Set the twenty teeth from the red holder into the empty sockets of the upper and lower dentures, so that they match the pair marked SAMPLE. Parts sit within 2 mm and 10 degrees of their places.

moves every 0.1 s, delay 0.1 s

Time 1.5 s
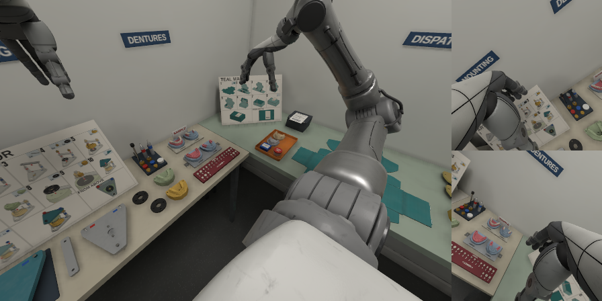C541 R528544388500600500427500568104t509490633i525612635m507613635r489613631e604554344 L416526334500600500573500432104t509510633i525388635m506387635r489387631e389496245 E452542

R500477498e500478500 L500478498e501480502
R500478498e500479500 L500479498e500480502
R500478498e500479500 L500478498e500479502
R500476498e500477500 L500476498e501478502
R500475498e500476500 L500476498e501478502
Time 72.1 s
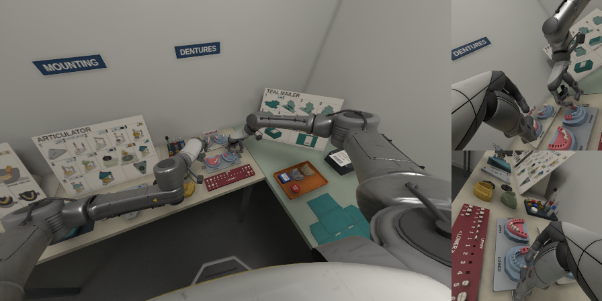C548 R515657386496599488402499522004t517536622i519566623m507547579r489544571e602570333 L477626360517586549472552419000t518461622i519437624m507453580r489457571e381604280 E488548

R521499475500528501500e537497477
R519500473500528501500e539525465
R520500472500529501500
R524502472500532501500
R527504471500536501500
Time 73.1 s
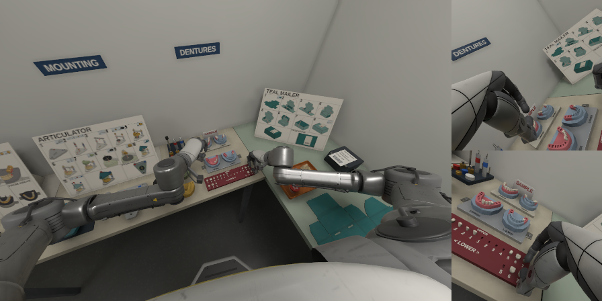C548 R535663364485599497468498595004t517536622i519566623m506547580r489543571e626598297 L477626360517586549472552419000t518461622i519437624m507453580r489457571e380604281 E488548

R500504499500501499500
hold
hold
R500503499
R500506499
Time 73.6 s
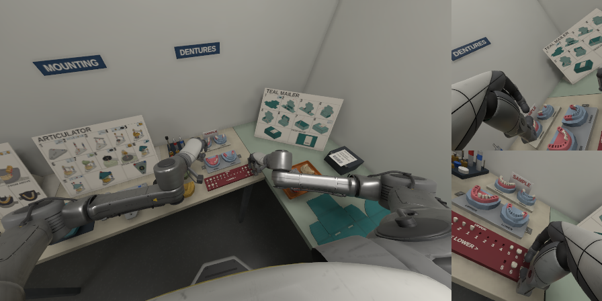C548 R535665363486599497469498595004t517536622i519566623m506547580r489543571e625599297 L477626360517586549472552419000t518461622i519437624m507453580r489457571e380604281 E488548

R500507499
R499506499
R499504499
hold
R500501499t500499500
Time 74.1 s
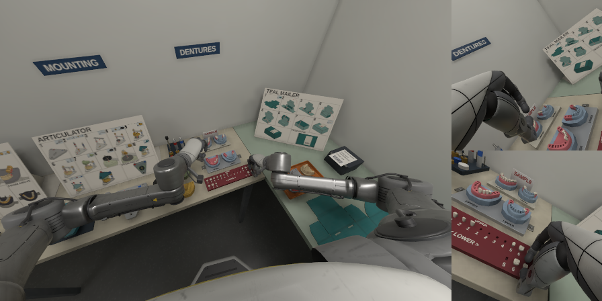C548 R535669363486599497469498595004t517536622i519566623m506547580r489543571e625601296 L477626360517586549472552419000t518461622i519437624m507453580r489457571e380604281 E488548

Rt500501500i500499500
Rt501504501i500496501
hold
Rt501504500i500496500
Rt500501500i500495500
hold
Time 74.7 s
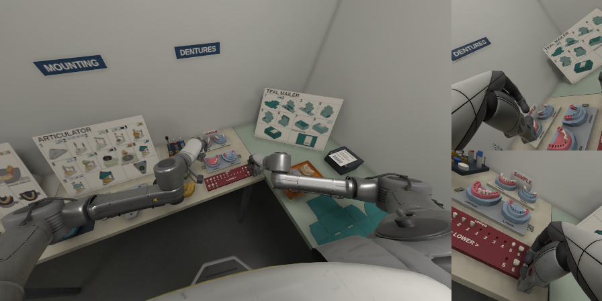C548 R535669364486599497469498595000t518540622i519562624m506546580r489543571e625601296 L477626360517586549472552419000t518461622i519437624m507453580r489457571e380604281 E488548

Ri500501500
Rt500503499i500499499m500501499r500500499
Rm500500497r500500497
hold
Rm500500497r500500497
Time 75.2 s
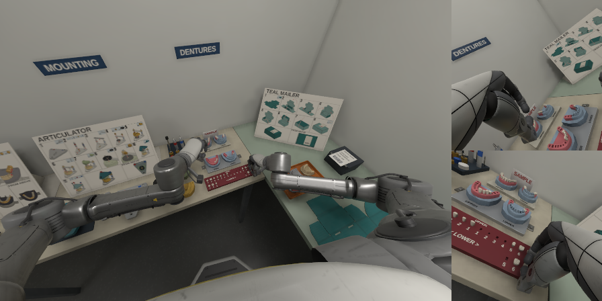C548 R535669364486599497469498595000t518540622i519561623m506547578r489543569e624601296 L477626360517586549472552419000t518461622i519437624m507453580r489457571e380604281 E488548

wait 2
R500500499
R500499499m500500499r500501499
R500497499
R500496499
R500495499
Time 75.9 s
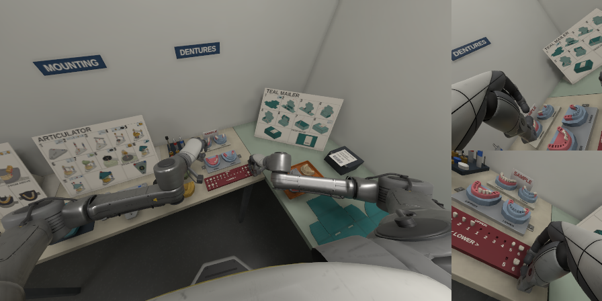C548 R535668363487599497469498595000t518540622i519561623m507547575r489544566e625601296 L477626360517586549472552419000t518461622i519437624m507453580r489457571e380604281 E488548

R499495499
hold
R499498499t500501500i500499500
Rt500500501i500500501m500500506r500499505
Rt500503501i500497501
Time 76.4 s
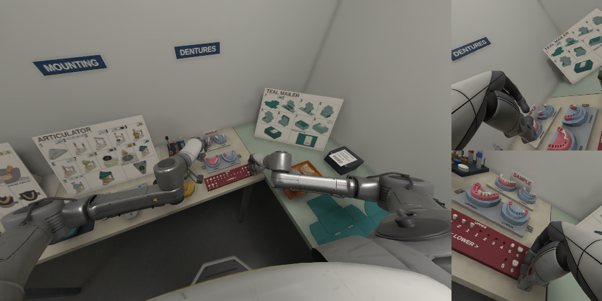C548 R535667363486599497469498595000t518542622i519560623m507547576r489544567e625600296 L477626360517586549472552419000t518461622i519437624m507453580r489457571e380604281 E488548

Rt501504500i501496500
Rt500501500i500499500
Rt500498499i500501499
Rt499495500i499504500
R499498498t499493500i499506500
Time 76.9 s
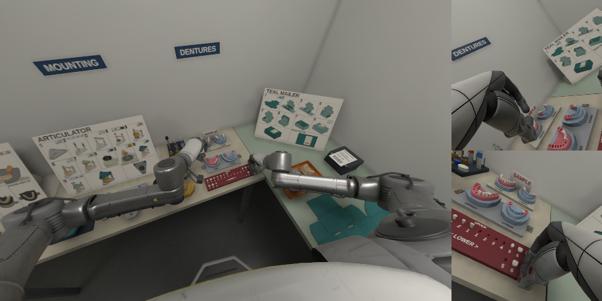C548 R535667363486599497469498595000t518542622i519560624m507547580r489543571e625600296 L477626360517586549472552419000t518461622i519437624m507453580r489457571e380604281 E488548

R499497498t499494500i499506500
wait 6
R499499499
hold
hold
R500500499
R500502499
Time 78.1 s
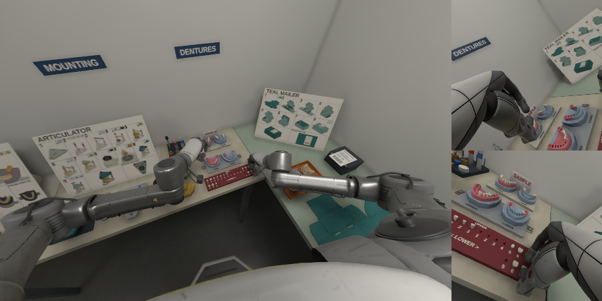C548 R535667363486599497469498595004t517536622i519565624m507547580r489543571e625600296 L477626360517586549472552419000t518461622i519437624m507453580r489457571e380604281 E488548

R499503499
R499504499
R499503499
R500502499
hold
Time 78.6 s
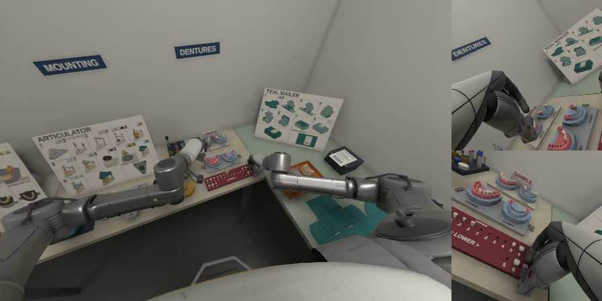C548 R535669363486599497469498595004t517536622i519565623m507547580r489543571e624601296 L477626360517586549472552419000t518461622i519437624m507453580r489457571e380604281 E488548

hold
Rt500501500i500499500
Rt500504500i500496500
hold
Rt500504501i500496501
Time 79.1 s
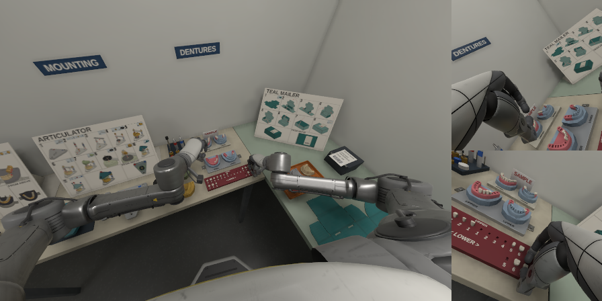C548 R535669363486599497469498595000t518539622i519562623m507547580r489543571e624601296 L477626360517586549472552419000t518461622i519437624m507453580r489457571e380604281 E488548

Rt501504501i501496501
Rt500499500i501496500
Rt500502499i500499499
Rt501503498i500498498m500500498r500500498
Ri500499499m500500497r500500497
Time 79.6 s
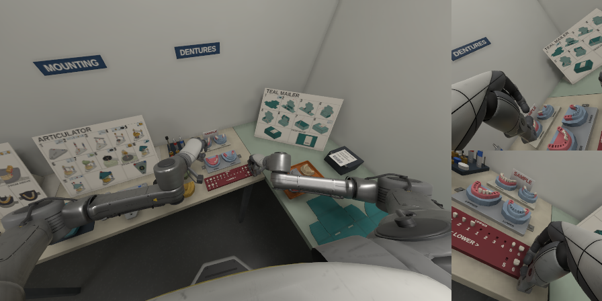C548 R535669363486599497469498595000t518540622i519560623m507547580r489543571e624601296 L477626360517586549472552419000t518461622i519437624m507453580r489457571e380604281 E488548

Rm500500496r500500497
Rm500500497r500501497
hold
hold
R499499499
R499498499
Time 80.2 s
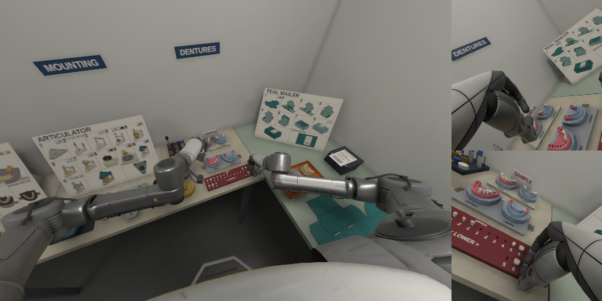C548 R535669363486599497469498595000t518540622i519560623m507547576r489544567e624601296 L477626360517586549472552419000t518461622i519437624m507453580r489457571e380604281 E488548

R499497499
R500495499
R500495499
R499495499
hold
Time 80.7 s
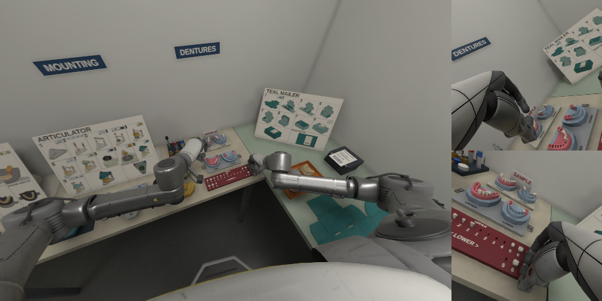C548 R535667363487599497469498595000t518541622i519561623m507547576r489544566e625600296 L477626360517586549472552419000t518461622i519437624m507453580r489457571e380604281 E488548

hold
hold
R499498500
R499498501
R498498502
R498499503
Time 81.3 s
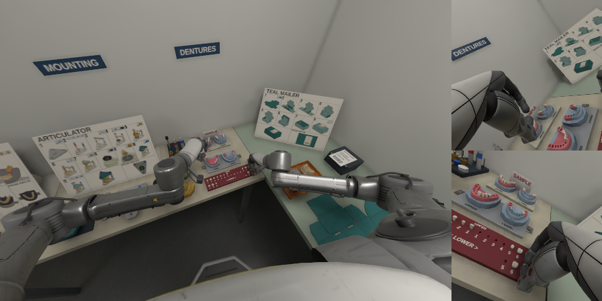C548 R535667364486599497469498595000t518541622i519561623m507547576r489544566e624600297 L477626360516586549472552419000t518461622i519437624m507453580r489457571e380604281 E488548

R498501502
R499502500t500502500m500500499
Rt500501500i500499500
R500500499t500499500i500501500m500500501
Rm500500501
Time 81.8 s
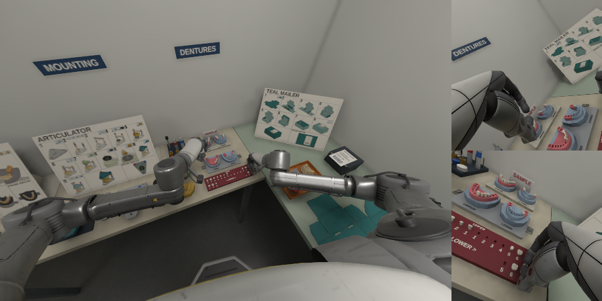C548 R534667365486599497469498595000t518541622i519561624m507547575r489544566e624601297 L477626360517586549472552419000t518461622i519437624m507453580r489457571e380604281 E488548

Rt500499500i500501500
Rt500499500i500501500
Rt500497500i500503500
hold
Rm500500501r500500502
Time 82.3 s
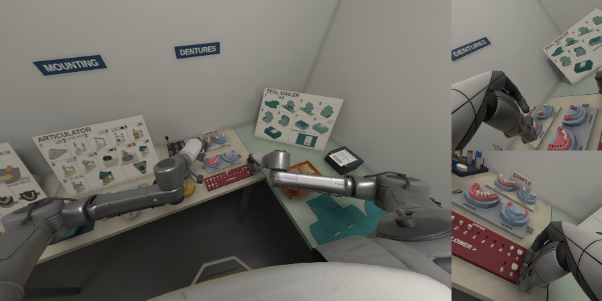C548 R534667365486599497469498595001t518538622i519563624m507547576r489544566e624601297 L477626360517586549472552419000t518461622i519437624m507453580r489457571e380604281 E488548

Rt500499500i499501500m500500503r500499503
Rt500499500i499501500m500500503r500499504
hold
Rt500501500i500498500m500500502r500500502
Rt501504500i501495500
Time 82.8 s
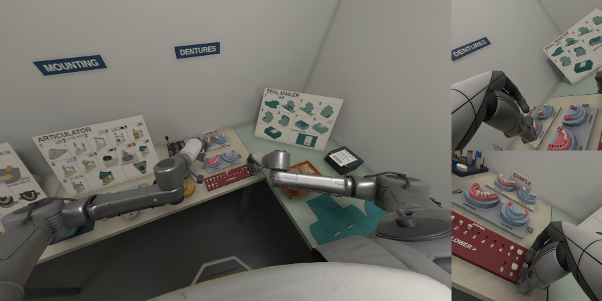C548 R534668365486599497469498595004t517536622i518566624m507547579r489543571e624601297 L477626360517586549472552419000t518461622i519437624m507453580r489457571e380604281 E488548

hold
R499500499t501504500i501495500
Rt501504500i500495500
Rt500501500i500499499
Rt500502499i500498498m500500498r500500498
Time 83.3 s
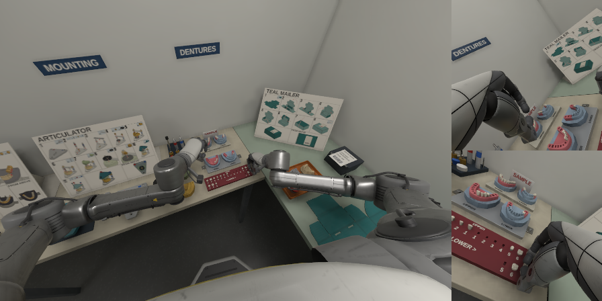C548 R534668365486599497469498595000t518540623i519560624m507547580r489544571e624601297 L477626360517586549472552419000t518461622i519437624m507453580r489457571e380604281 E488548

Rm500500497r500500497
R500499499t500503499i500497499m500500496r500500497
Rr500500497
R500497499
R500496499
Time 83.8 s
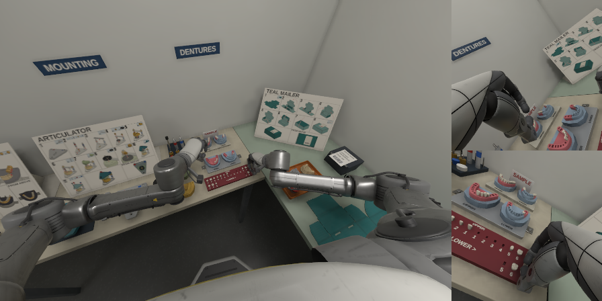C548 R534667365486599497469498595000t518540622i519560624m507547576r489544567e624601297 L477626360517586549472552419000t518461622i519437624m507453580r489457571e380604281 E488548

R499495499m500500499r500501499
R499496499
hold
hold
hold
R499493499
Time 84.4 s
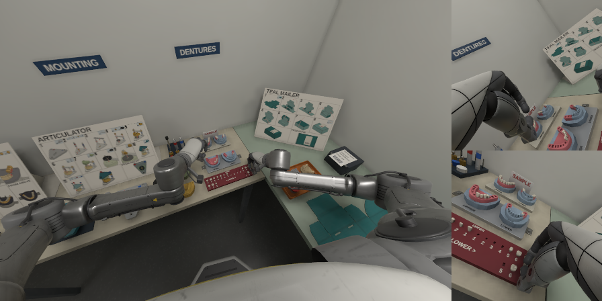C548 R534666365486599497469498595000t518540622i519560624m507547575r489545566e624600297 L477626360517586549472552419000t518461622i519437624m507453580r489457571e380604281 E488548

R498487500500498500500
R494481506500489500500
R488478513500478500500
R481481522500468500500
R476487528500462500500
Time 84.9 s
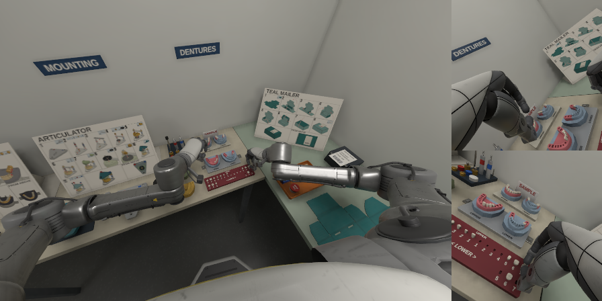C548 R531659369488599495449498586000t518540622i519560624m507547575r489545566e623588308 L477626360516585549472552419000t518461622i519437624m507453580r489457571e380604281 E488548

R475492529500464501500e469446556
R478495528500469501500m500500499e462449552
R481496527500472500500i500499500e459467542
R484496520500477500500t500501501i500498501m499500506r500499505e465489528
R490496508500488500500t500503501i500497501e480502513
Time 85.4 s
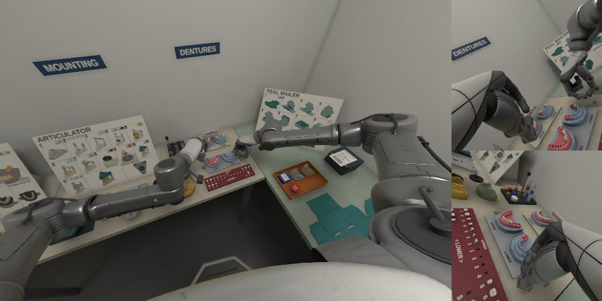C548 R520657383493599488410498543000t518543622i519558623m507547574r489545566e607569330 L477626360516586549473552419000t518461622i519437624m507453580r489457571e381604280 E488548

Re493501504
Rt500503499i500497498m500501500
R500499499500500500500t501503499i501496498m500500497r500500498
Ri501496498r500500497
Rm500500497r500500497
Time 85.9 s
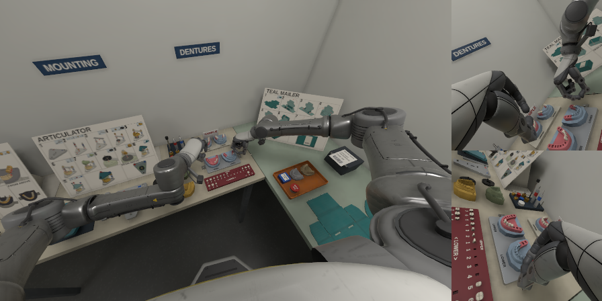C548 R519656385493599488407498537000t519544623i520557624m507547578r489544570e605569331 L477626360516585549472552419000t518461622i519437624m507453580r489457571e380604281 E488548

Rt500503499m500500497r500501498
Rr500501498
R500497498m500500499
R500492499
R505493502t500502499i500497499
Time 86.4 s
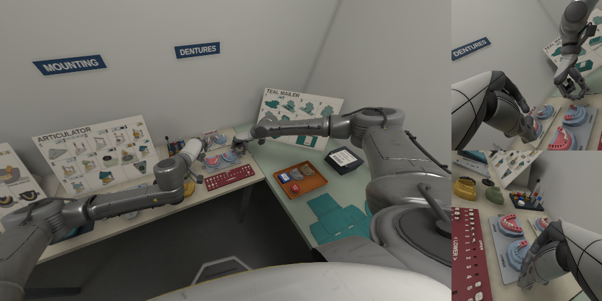C548 R519656385493599488407499537000t519544623i520556624m507547575r489545566e606568331 L477626360517586549472552419000t518461622i519437624m507453580r489457571e380604281 E488548

R521506509500499500500t500498499i500502499m500500501r500499502
R537520515500497500500t499493500i499508500m500500502r500499504
R545525519500497500500t499491500i499511500m500500505r500499505
R540522517500497500500m500499503
R524517510i499504500m500500502
